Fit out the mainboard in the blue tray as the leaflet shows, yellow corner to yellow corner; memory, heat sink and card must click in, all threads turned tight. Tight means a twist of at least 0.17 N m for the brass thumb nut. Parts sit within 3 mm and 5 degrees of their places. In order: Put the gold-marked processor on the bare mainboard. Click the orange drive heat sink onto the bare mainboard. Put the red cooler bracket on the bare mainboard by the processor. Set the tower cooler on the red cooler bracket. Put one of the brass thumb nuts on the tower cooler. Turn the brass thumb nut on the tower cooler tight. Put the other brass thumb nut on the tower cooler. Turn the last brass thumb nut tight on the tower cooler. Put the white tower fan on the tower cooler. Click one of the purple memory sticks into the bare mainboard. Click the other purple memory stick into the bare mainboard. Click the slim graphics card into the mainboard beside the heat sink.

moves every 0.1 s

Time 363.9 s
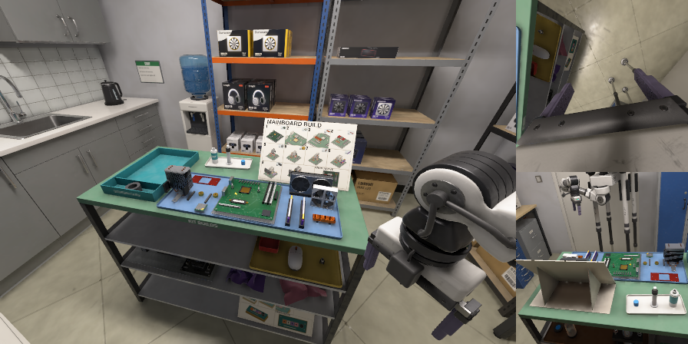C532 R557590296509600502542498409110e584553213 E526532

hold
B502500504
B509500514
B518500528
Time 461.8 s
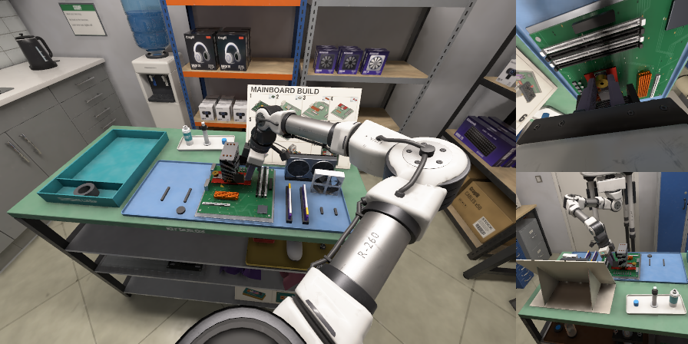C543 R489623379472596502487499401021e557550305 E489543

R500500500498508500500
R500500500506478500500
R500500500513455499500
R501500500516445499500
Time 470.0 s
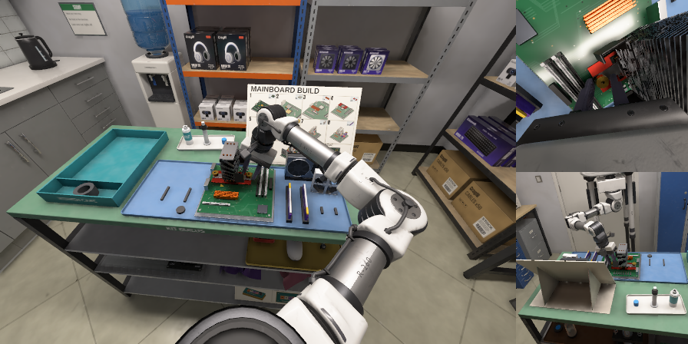C543 R489623379471596502407471524029e561582307 E489543

R500500500517447498489
R500500500510467499500
R500500500503488500500
hold
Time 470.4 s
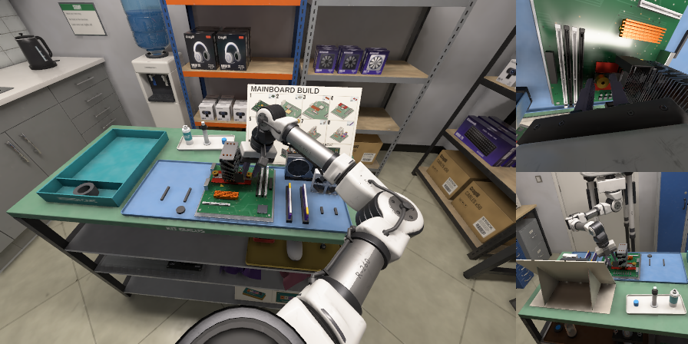C543 R489623379471596502408473472028e561584307 E489543

hold
hold
R500500500500500500495
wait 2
R500500500493524501500
R500500500486547501500
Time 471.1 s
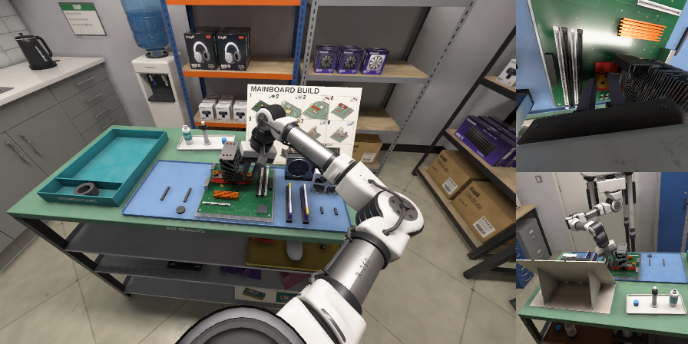C543 R489623379471596502405472485022e561583307 E489543

R500500500483556502500
R500500500482557502500
R500501500482557502500
R500501500483557502500
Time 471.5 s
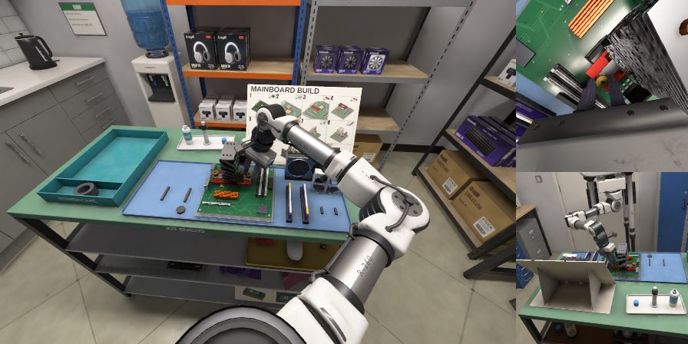C543 R489623379471596502422476558022e561580307 E489543

R499501500483557502500
R500501500483557501500
R500501500483557501500
R500500500483557501500
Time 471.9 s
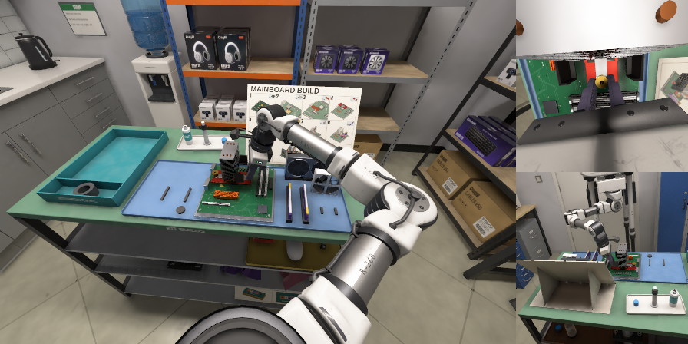C543 R489623379471596503505499600021e562576306 E489543

R499500500483557502500e501492498
R499500500482557502500
R500500500482557502500
R500500500482557502500
